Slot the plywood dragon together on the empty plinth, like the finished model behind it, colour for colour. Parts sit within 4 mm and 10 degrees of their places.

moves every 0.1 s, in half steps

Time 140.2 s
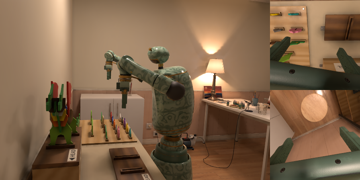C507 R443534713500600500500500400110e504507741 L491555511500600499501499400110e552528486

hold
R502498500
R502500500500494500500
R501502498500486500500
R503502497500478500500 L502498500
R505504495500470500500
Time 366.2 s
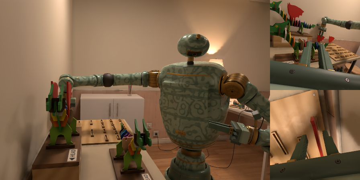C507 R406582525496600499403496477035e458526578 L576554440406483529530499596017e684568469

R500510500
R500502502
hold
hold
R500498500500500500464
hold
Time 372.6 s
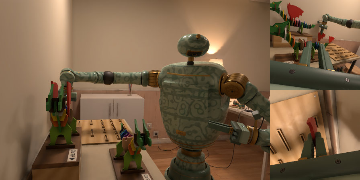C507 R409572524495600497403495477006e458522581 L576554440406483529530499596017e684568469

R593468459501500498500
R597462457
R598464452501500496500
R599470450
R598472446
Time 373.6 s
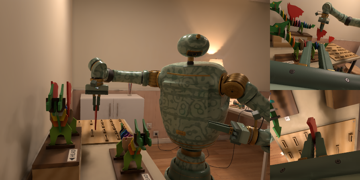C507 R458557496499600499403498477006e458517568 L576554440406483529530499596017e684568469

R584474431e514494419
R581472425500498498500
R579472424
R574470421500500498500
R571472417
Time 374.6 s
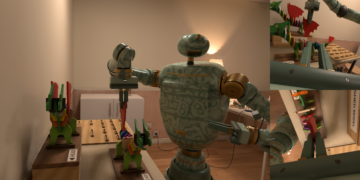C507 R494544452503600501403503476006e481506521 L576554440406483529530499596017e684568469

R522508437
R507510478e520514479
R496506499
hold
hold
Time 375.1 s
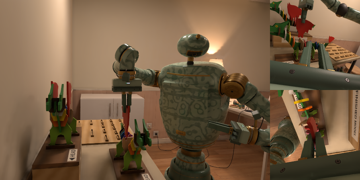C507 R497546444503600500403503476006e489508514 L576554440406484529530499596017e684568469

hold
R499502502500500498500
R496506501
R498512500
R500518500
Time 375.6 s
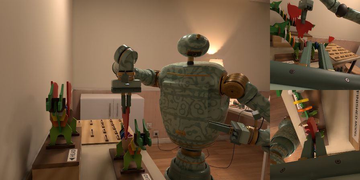C507 R496548444504600500403504476006e488509514 L576554440406483529530499596017e684568469

R500524502
R500526502
R502528501
R502530501
R502520501
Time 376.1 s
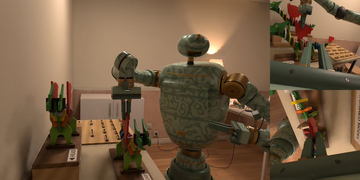C507 R497554444504600500403504476006e487513515 L576554440406483529530499596017e684568469

hold
R502504501
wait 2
R506500501500500502500
R509498502499500504500
hold
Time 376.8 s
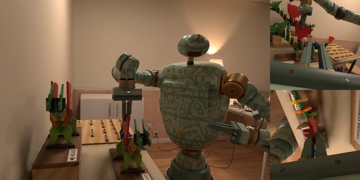C507 R497555444501600499403501476006e487513515 L576554440406483529530499596017e684568469

R504498501
hold
hold
R502500501500500500514
hold
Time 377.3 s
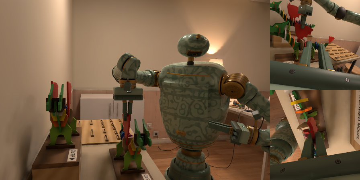C507 R498554444501600499403501476013e487513515 L576554440406483529530499596017e684568469

hold
hold
hold
hold
R500472500
R496448507
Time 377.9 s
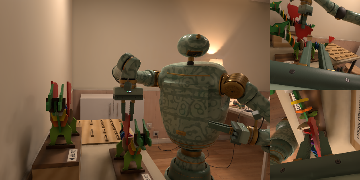C507 R498553444501600499403501476020e487512515 L576554440406483529530499596017e684568469

R481446541
R463462577
R451476596
R448486601502500500516e429504589
R448498601e435514591
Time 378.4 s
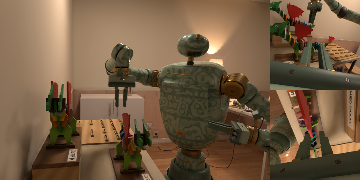C507 R488543462500600498403500476036e473508531 L576554440406483529530499596017e684568469

R445508599
R443516598500500502500
R443520598
R441520596
R438520593
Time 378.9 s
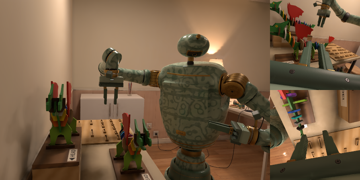C507 R474547487499600498403499476036e461512556 L576554440406483529530499596017e684568469

R438520593
R438520593
R437518591
R435518589
R433518590500500502500
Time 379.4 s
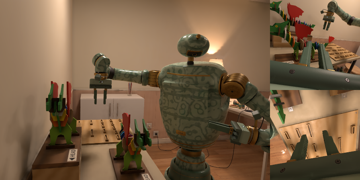C507 R457552511499600498403499476036e458515582 L576554440406483529530499596017e684568469

R432518588
R432518586
R430518585
R429518583
R427518583500502502500
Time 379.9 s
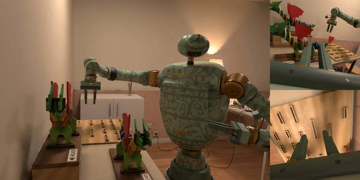C507 R439557533499600498403498476036e463517602 L576554440406483529530499596017e684568469

R427516583
R427516583501500504500
R427516581
R424518580
R422520578
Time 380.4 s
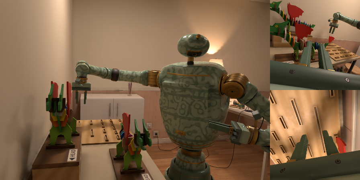C507 R419562555497600498403497476036e467518611 L576554440406483529530499596017e684568469

R423522576
R423524574500500502500
R422528572
R421532572501500504500
R427534567
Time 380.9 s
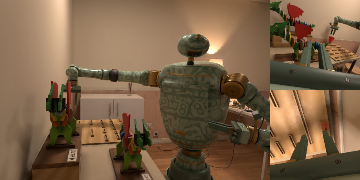C507 R399569575497600498403496476036e465520608 L576554440406483529530499596017e684568469

R454528542
R482518512
R498508499
hold
hold
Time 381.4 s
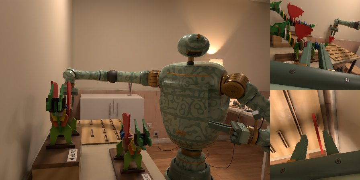C507 R393574580496600498403495476036e464521604 L576554440406483529530499596017e684568469

hold
hold
R501498498
hold
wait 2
R498516500
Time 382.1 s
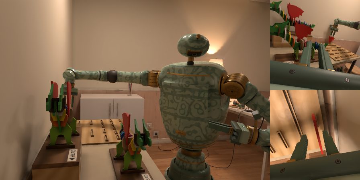C507 R393574580496600498403495476036e464521604 L576554440406483529530499596017e684568469

R496534501
R496540501
R498534500
R500522500
R500512500
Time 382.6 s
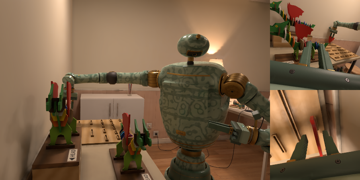C507 R392582580496600498403495476036e463523603 L576554440406483529530499596017e684568469

hold
hold
R502498500500500500464
hold
R500500502
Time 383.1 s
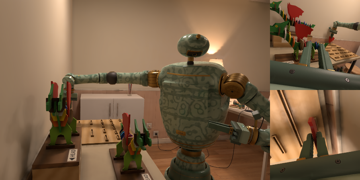C507 R392583580496600498403495476005e463524603 L576554440406483529530499596017e684568469

R500500502
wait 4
R500500502
hold
hold
R500490502
R500476502
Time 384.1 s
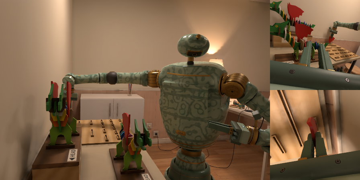C507 R392582580496600498403495476006e463523603 L576554440406483529530499596017e684568469

R500454502
R505442497
R533452474
R560468449
R575468437500500498500
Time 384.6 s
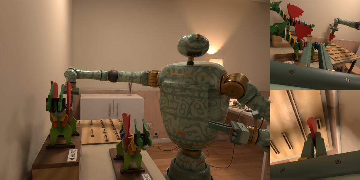C507 R398571575495600499403495476006e465520609 L576554440406483529530499596017e684568469

R579460434
R579458434
R579456434
R578456432
R578456432
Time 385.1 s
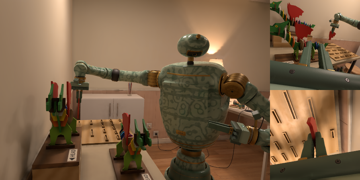C507 R418560558495600499403495477006e468519612 L576554440406483529530499596017e684568469

R576458431
R578458430
R578462428
R575462427
R575464425e480480449
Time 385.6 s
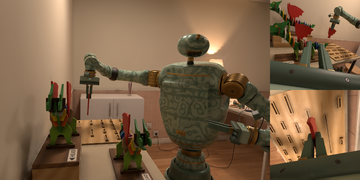C507 R438550540496600499403495477006e464517605 L576554440406483529530499596017e684568469

R575464425
R575464425500500498500
R575464425
R573464425
R570464424
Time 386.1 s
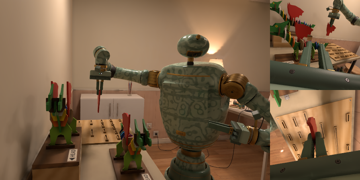C507 R457541520496600499403496477006e460511589 L576554440406484529530499596017e684568469

R568464422
R568464422
R568464422e508464414
R566462421e514466412
R566462421
